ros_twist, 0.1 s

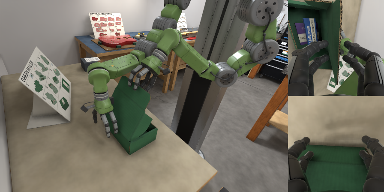R 607 -53 65, 0 14 -99, -1 -99 -14, 110, tips 19 -63 147, 18 63 147, -18 63 146, -18 -63 147. L 475 -5 256, 66 0 -75, 75 -1 66, 32, tips 18 24 146, 18 -24 147, -18 -24 147, -18 24 146. Base. Camera 856 446 611, -57 -60 -56, -76 64 9

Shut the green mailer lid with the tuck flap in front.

right_twist: {linear: {x: -0.004, y: 0.002, z: 0.000}, angular: {x: 0.00, y: 0.00, z: 0.00}}
right_gripper: {position: 0.111}
right_thumb: {thumb_x: 0.000, thumb_y: 0.000, thumb_z: 0.000}
right_index: {index_x: 0.000, index_y: 0.000, index_z: 0.000}
right_middle: {middle_x: 0.000, middle_y: 0.000, middle_z: 0.000}
right_ring: {ring_x: 0.000, ring_y: 0.000, ring_z: 0.000}
left_twist: {linear: {x: 0.000, y: 0.000, z: 0.000}, angular: {x: 0.00, y: 0.00, z: 0.00}}
left_gripper: {position: 0.032}
left_thumb: {thumb_x: 0.000, thumb_y: 0.000, thumb_z: 0.000}
left_index: {index_x: 0.000, index_y: 0.000, index_z: 0.000}
left_middle: {middle_x: 0.000, middle_y: 0.000, middle_z: 0.000}
left_ring: {ring_x: 0.000, ring_y: 0.000, ring_z: 0.000}
cmd_vel: {linear: {x: 0.000, y: 0.000}, angular: {z: 0.00}}
